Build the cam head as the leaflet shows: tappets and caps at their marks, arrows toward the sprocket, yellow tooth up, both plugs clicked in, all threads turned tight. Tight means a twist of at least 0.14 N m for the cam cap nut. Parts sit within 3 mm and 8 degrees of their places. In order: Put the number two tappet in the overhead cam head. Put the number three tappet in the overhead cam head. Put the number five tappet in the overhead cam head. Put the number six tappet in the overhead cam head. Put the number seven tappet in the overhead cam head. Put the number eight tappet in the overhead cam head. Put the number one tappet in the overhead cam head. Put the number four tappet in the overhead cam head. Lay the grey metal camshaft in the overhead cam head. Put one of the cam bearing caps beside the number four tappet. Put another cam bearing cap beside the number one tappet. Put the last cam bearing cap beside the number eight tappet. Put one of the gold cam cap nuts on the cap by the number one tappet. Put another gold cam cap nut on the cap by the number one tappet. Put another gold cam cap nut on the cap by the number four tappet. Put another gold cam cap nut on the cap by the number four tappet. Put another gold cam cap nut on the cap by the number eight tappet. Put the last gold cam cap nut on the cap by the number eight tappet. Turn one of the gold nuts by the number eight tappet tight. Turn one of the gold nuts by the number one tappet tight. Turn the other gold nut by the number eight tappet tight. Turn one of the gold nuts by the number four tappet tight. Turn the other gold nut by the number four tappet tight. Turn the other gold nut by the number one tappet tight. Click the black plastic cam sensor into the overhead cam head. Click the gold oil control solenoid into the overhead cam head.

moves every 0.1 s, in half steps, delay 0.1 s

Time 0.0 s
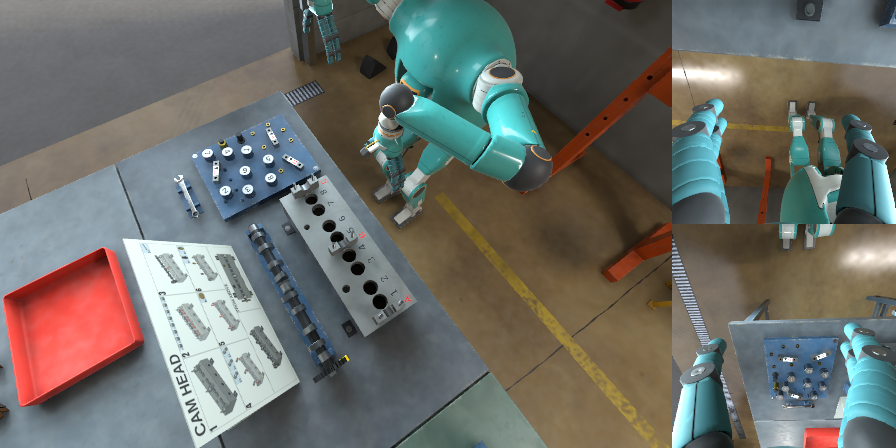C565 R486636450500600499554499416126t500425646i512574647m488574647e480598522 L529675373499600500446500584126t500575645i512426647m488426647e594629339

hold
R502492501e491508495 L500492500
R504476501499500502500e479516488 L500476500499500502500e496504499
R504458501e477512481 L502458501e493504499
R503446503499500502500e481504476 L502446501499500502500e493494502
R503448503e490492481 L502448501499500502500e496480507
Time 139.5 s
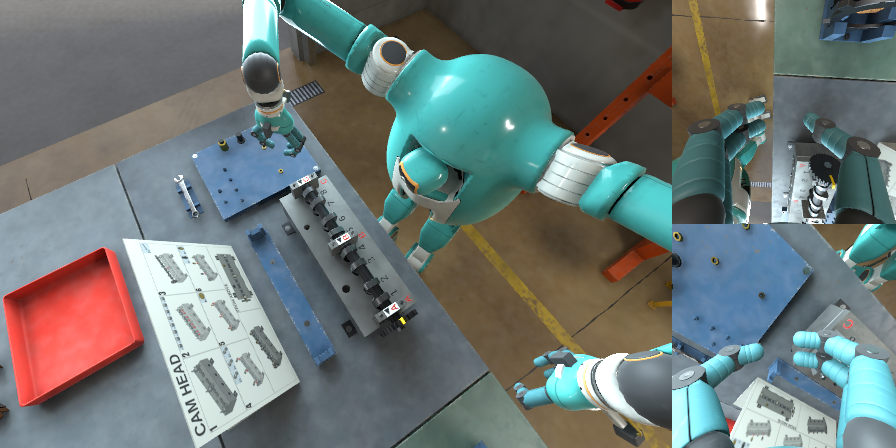C565 R460658376500600501594501467028t500472629i512517631m488517631e460603449 L582645242500600500415500448042t500531645i512471646m488471647e651594267

R486516520499532502500t500508500
R485518518499532502500t500507500
R488520517500532500500t500506500
R489522515500532500500t500501500i500499500m500499500
R489524515500532500500t500503498i500496499m500496499
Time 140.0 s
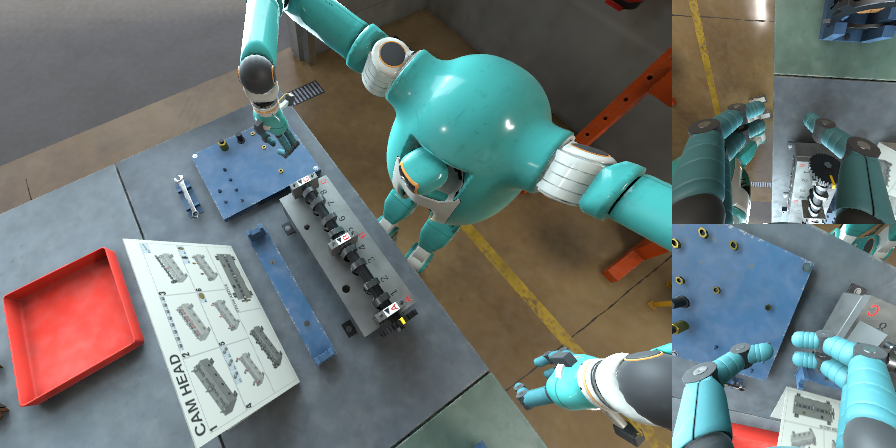C565 R457663381500600501580501440018t500481630i512516630m488516631e463603454 L582645242500600500415500448042t500531645i512471646m488471647e651594267

R489524515500532500500t500501500i500499500m500499500
R489524515500532500500t500502500i500501500m500501500
R492526514500534500500
R492528512500534500500
R493530510500534500500
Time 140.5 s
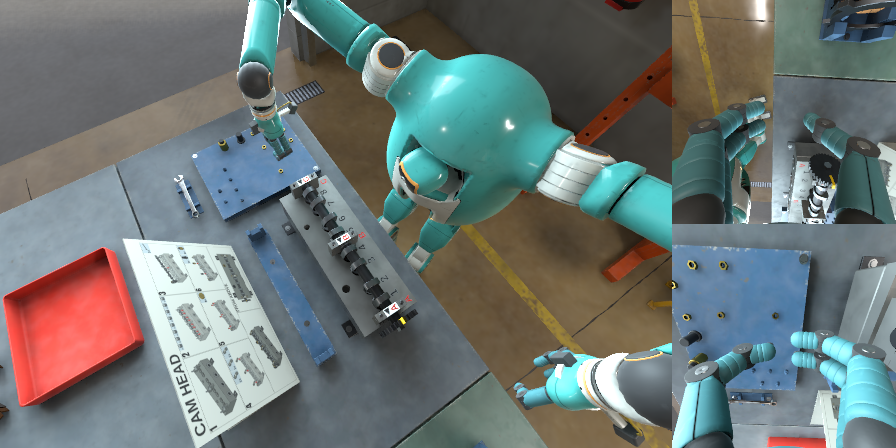C565 R454670384500600501557501418015t500483629i512515630m488515630e465603457 L582645242500600500415500448042t500531645i512471646m488471647e651594267

R491532509499538502500
R493534510499540502500
R494536508500540500500
R495538506500542500500
R496542505500546500500
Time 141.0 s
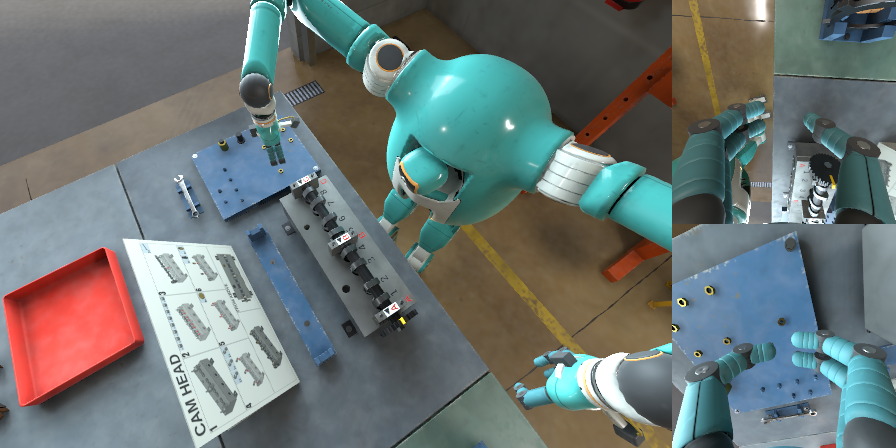C565 R452680387500600501523500403015t500483629i512515630m488516631e465604458 L582645242500600500415500448042t500531645i512471646m488471647e651594267

R498544505500548500500
R498546505499550502500
R498548504499554502500
R499542502498544499500
R499530502498526499500
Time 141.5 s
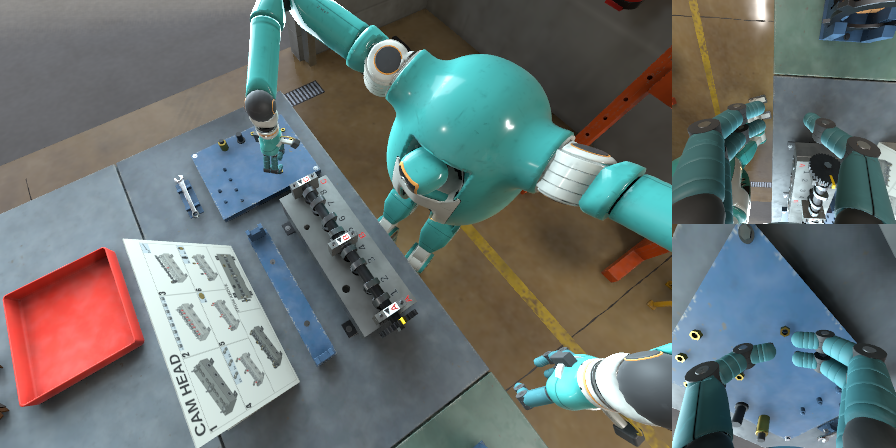C565 R451692388500600500476500403015t500483629i512515630m488516631e464607457 L582645242500600500415500448042t500531645i512471646m488471647e651594267

R499516502500512500500
R500506500
hold
hold
R500512500494500504500
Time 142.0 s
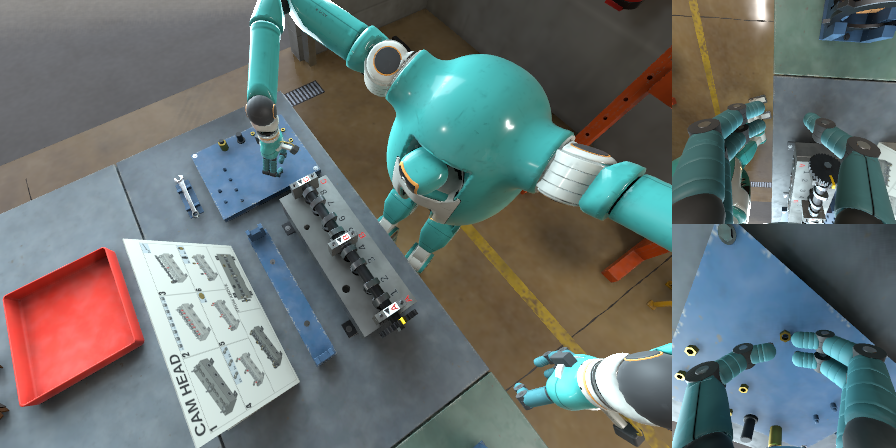C565 R451696388501600500468500405015t500483629i512515630m488516631e463608456 L582645242500600500415500448042t500531645i512471646m488471647e651594267

R502524501489502504500
R501526503492500503500
R500522500495500502500
R501518498
R500514500500500500500
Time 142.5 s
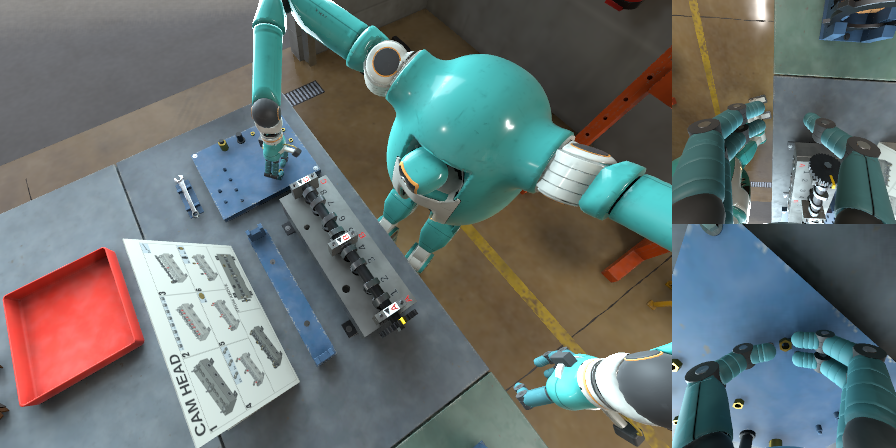C565 R451701388498600493468493406015t500483629i512515630m488516631e463608458 L582645242500600500415500448042t500531645i512471646m488471647e651594267

hold
R500504500
hold
Rt500499501
R500502500t500503501i500496500m500496500
Rt500504501i500495500m500495500
Rm500495500
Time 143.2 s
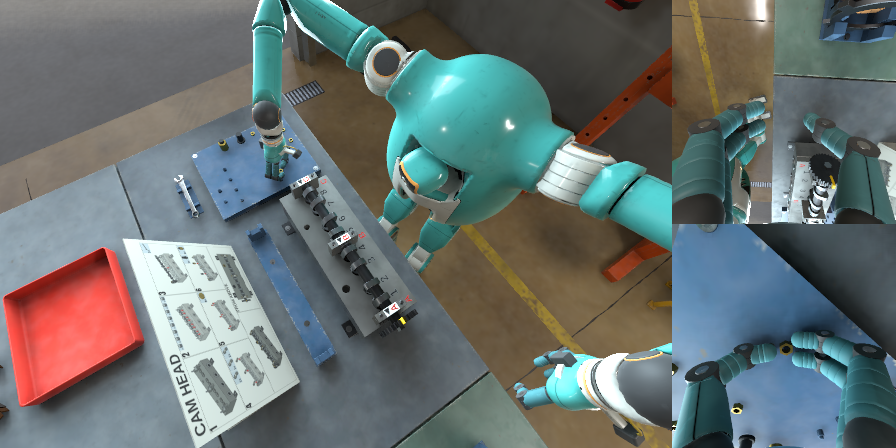C565 R451703388498600494468494406013t500484628i512515630m488515631e463609457 L582645242500600500415500448042t500531645i512471646m488471647e651594267

Rt500503501i500495500m500495500
Rt500502501i500495500m500495500
Rt500498501i500495500m500495500
Rt500498501i500498500m500499500
Rt500501499i500499499m500499499
Rt500505498i500498498m500498498
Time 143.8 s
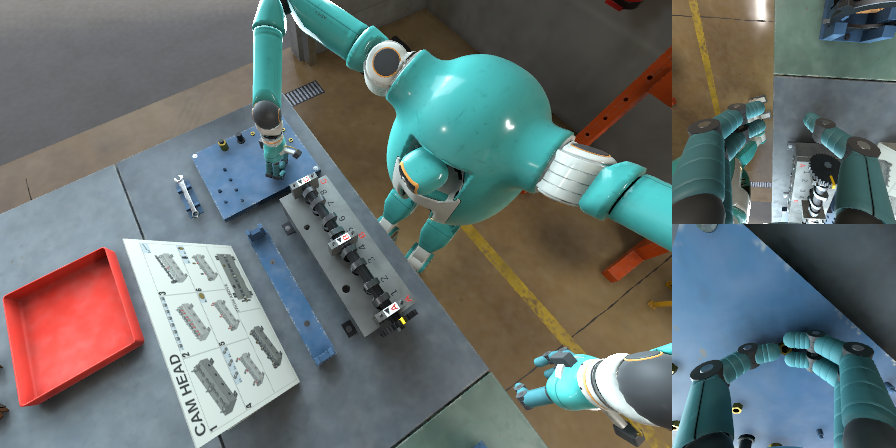C565 R451702388498600494468493406003t500487629i512508631m488508631e463609457 L582645242500600500415500448042t500531645i512471646m488471647e651594267

Rt500506497i500496497m500496497
hold
Rm500495498
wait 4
R500500500
R500492500
R500480500
R501464498500502500500
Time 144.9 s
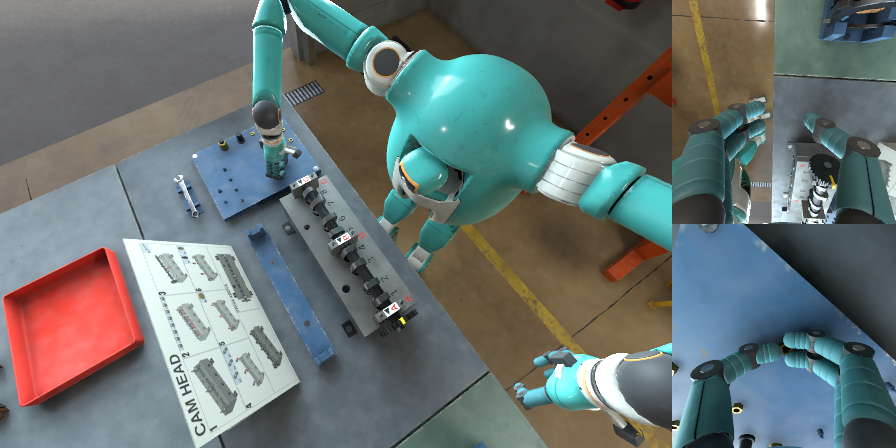C565 R451702388498600494468493406002t500489628i512508630m488508631e463609457 L582645242500600500415500448042t500531645i512471646m488471647e651594267

R502450495500504500500
R508428488500506500500
R512412479500508500500
R519408467501508498500
R525410454501508498500
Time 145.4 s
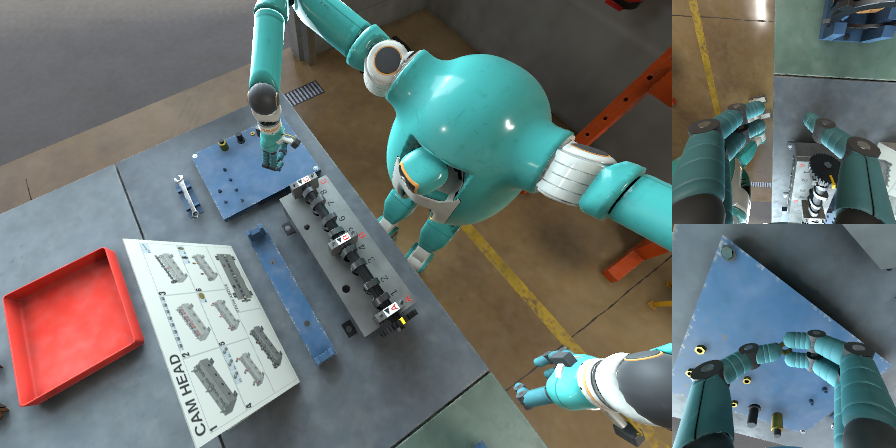C565 R453685386498600493464493407002t500489628i512508630m488508631e466605460 L582645242500600500415500448042t500531645i512471646m488471647e651594267

R533420442500508500500
R539430432502508501500
R543440425503508499500
R545448419501508498500e454502411
R549458417500508500500e461496401
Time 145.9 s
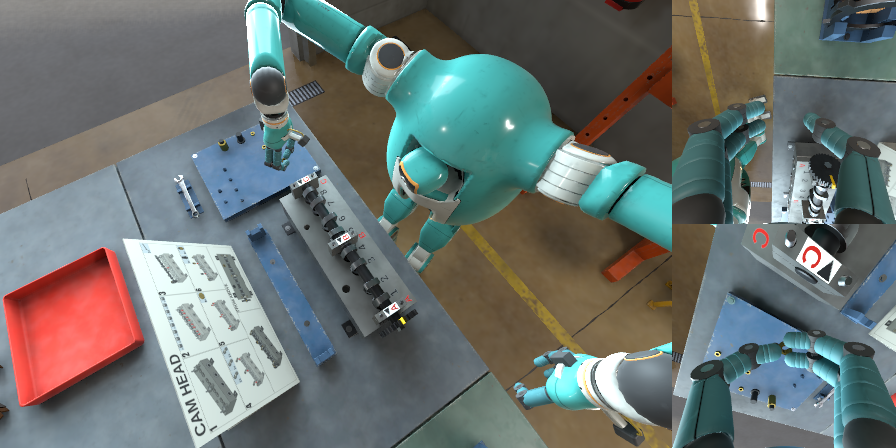C565 R462664369497600494456494410002t500489628i512508630m488508631e458606447 L582645242500600500415500448042t500531645i512471646m488471647e651594267

R550464413500510500500e467494393
R552470409500510500500e474494387
R552476409500508500500e484494385
R552482409500508500500e494492387
R553484407498508499500
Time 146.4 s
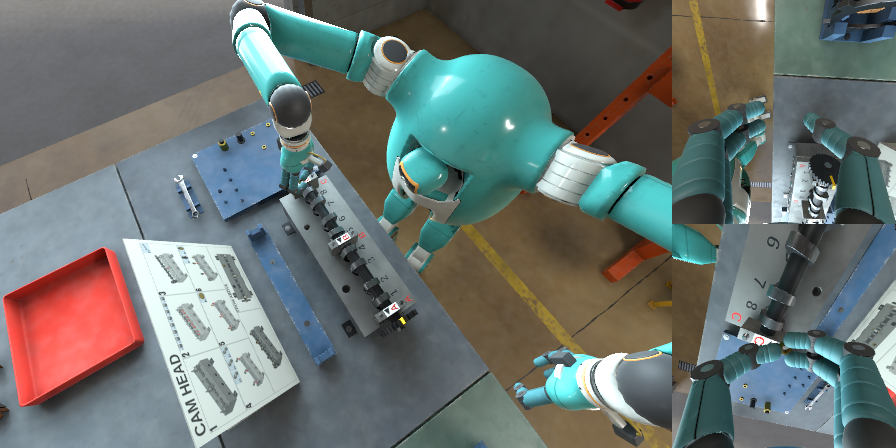C565 R477654345497600495449495414002t500489628i512508630m488508631e450604417 L582645242501600500415501448042t500531645i512471646m488471647e651594267

R555490408498508499500
R555490408497508501500
R555494408499508502500t500506498i500495498m500494497
R553498407500508500500
R553502407498508499500e545492406
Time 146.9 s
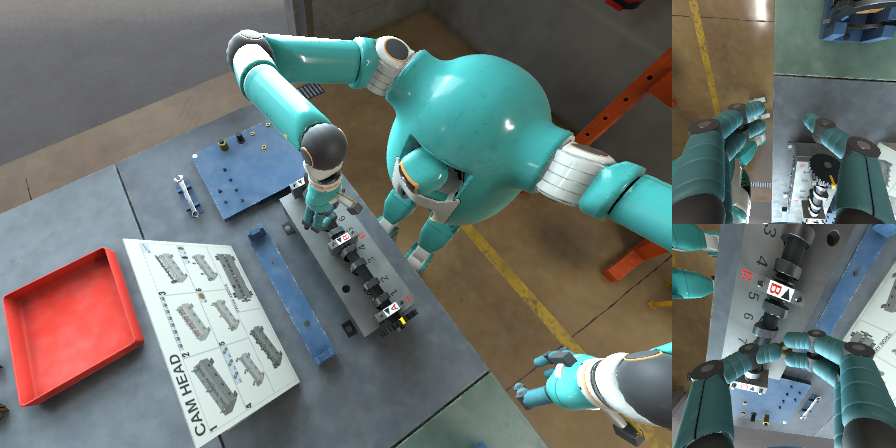C565 R492651320497600495442495418002t500489628i512508631m488508631e455602386 L582645242500600500415500448042t500531645i512471646m488471647e651594267

R555504408498508499500
R555504408497508501500
R552508409497510501500
R553512407498508499500
R554514410498508499500
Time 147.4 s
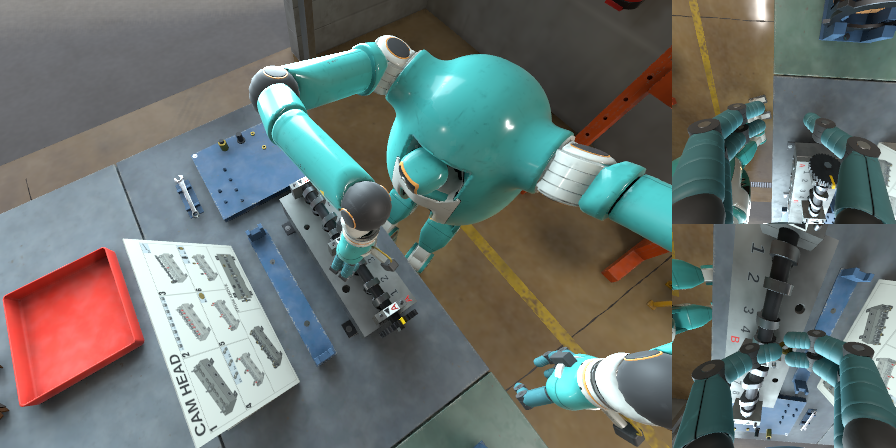C565 R507652295497600496436495424002t500489629i512508631m488508631e470602360 L582645242500600500415500448042t500531645i512471646m488471647e651594267

R550516413497508501500
R545518419499508502500e581508442
R533524440
R520528465497502501500
R507528485
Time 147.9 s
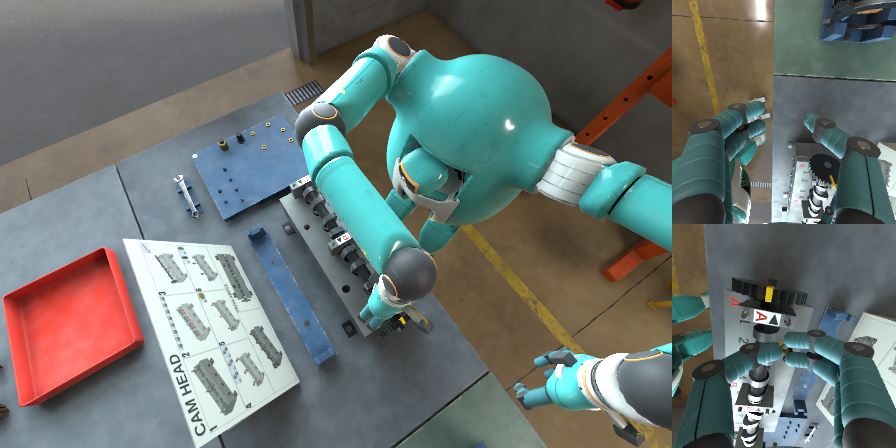C565 R520657273496600497431495428002t500489629i512508631m488508631e491605343 L582645242500600500415500448042t500531645i512471646m488471647e651594267

R500520496
R500512500498500499500
hold
hold
hold
